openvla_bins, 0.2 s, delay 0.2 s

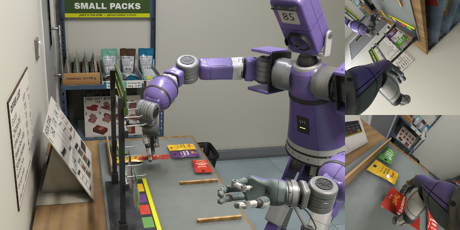R -86 159 1710, 10 98 16, 1 -16 99, 63, tips 14 6 124, 24 83 125, 7 84 126, -10 40 63. L 136 200 1019, -81 6 -58, 58 16 -80, 40, tips 15 -19 125, 24 -74 125, 7 -74 125, -10 -40 66. Base. Camera 757, 2 -95 -31

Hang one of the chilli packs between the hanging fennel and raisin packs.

131 132 116 111 153 125 127 128 128 128 128 128 128 128 128 128 128 128 128 128 128 128 128 128 128 107 128 128 128 128 128 128 128 128 128 128 128 128 128 128 128
